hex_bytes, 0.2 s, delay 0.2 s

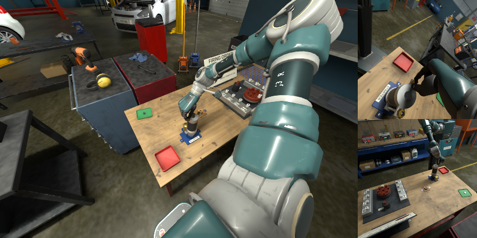R 47 490 417, 0 100 0, -79 0 -61, 1, tips 15 35 125, 16 58 126, 6 45 63, -10 42 56, -22 42 51. Base. Head -38 50. Camera 1552, 0 77 64, 100 0 0

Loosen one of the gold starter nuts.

80780A8037EB8062CEFFF800800800800800800800800800800800800800800800800800800800800
